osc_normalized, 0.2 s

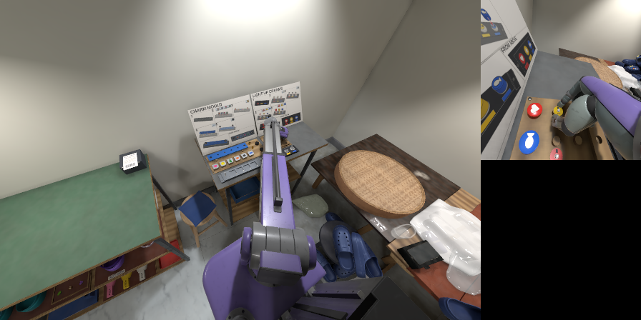R 625 -580 23, 30 -16 -94, -47 -89 0, 2, tips 15 33 122, 15 64 122, 6 35 82, -9 30 74, -18 32 66. Base. Head -31 50. Camera 22 129 814, 54 -33 -77, -52 -85 0

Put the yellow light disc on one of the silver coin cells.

[-0.001, 0.001, 0.012, 0.000, 0.000, 0.000, 0.99, 0.000, 0.000, 0.000, 0.000, 0.000, 0.000, 0.000, 0.000, 0.000, 0.000, 0.000, 0.000, 0.000, 0.000, 0.000, 0.000, 0.000, 0.000, 0.000, 0.000]
